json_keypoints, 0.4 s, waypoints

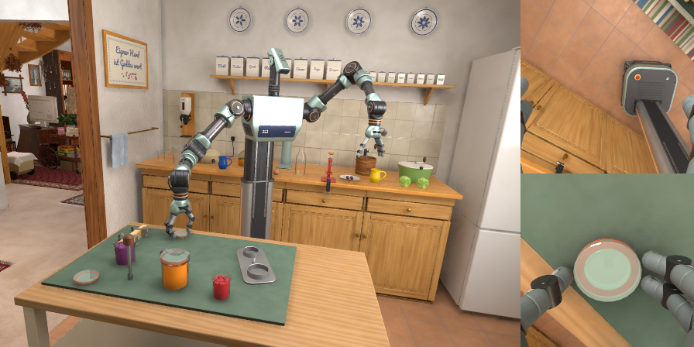R 439 -586 31, 0 0 -100, 37 -93 0, 59, tips 0 -39 145, 12 37 146, -12 37 146. L 460 374 345, 0 0 -100, 0 -100 0, 126, tips 0 75 145, 12 -74 147, -12 -74 147. Base. Camera 1707 -803 604, -89 40 -24, 40 92 5
{"right": {"points": [439.3, -586.2, 150.7, 424.1, -549.4, 30.8, 453.5, -622.7, 30.7], "thumb": [0.0, -38.7, 145.5], "index": [11.5, 37.4, 146.5], "middle": [-11.5, 37.4, 146.5]}, "left": {"points": [460.5, 374.4, 465.1, 460.4, 301.2, 345.1, 460.4, 447.3, 345.0], "thumb": [0.0, 75.1, 145.4], "index": [11.5, -74.1, 146.5], "middle": [-11.5, -74.1, 146.5]}, "base": [0.0, 0.0, 0.000]}

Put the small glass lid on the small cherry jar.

{"right": {"points": [439.3, -586.2, 150.7, 428.1, -559.5, 30.8, 449.5, -612.6, 30.7], "thumb": [0.0, -27.9, 143.7], "index": [11.5, 29.3, 145.8], "middle": [-11.5, 29.6, 145.7]}, "left": {"points": [460.5, 374.3, 465.0, 460.3, 301.3, 345.0, 460.3, 447.4, 345.1]}, "base": [0.0, -0.1, 0.000]}
